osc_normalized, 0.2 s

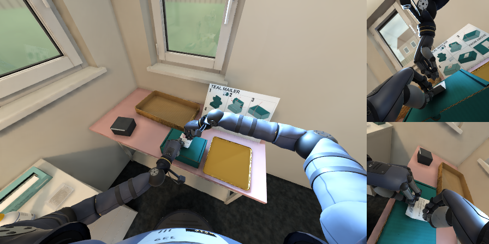R 518 -21 895, -11 3 -99, 59 80 -4, 0, tips 15 44 124, 21 55 125, 5 50 125, -13 52 121, -28 53 109. L 485 27 874, 65 -28 -71, -67 24 -71, 0, tips 15 -40 123, 24 -51 125, 6 -52 123, -10 -43 56, -22 -42 51. Base. Head 2 48. Camera 129 3 1461, 67 2 -74, 3 -100 0

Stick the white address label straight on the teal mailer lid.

[0.060, 0.079, -0.077, 0.000, 0.000, 0.000, 1.00, 0.000, 0.000, 0.000, 0.000, 0.000, 0.000, 0.000, 0.000, 0.000, 0.000, 0.000, 0.000, 0.000, 0.000, 0.000, -0.002, 0.002, -0.008, 0.000, 0.000, 0.000, 1.00, 0.000, 0.000, 0.000, 0.000, 0.000, 0.000, 0.000, 0.000, 0.000, 0.000, 0.000, 0.000, 0.000, 0.000, 0.000, 0.000, 0.000, 0.000, 0.000, 0.000]
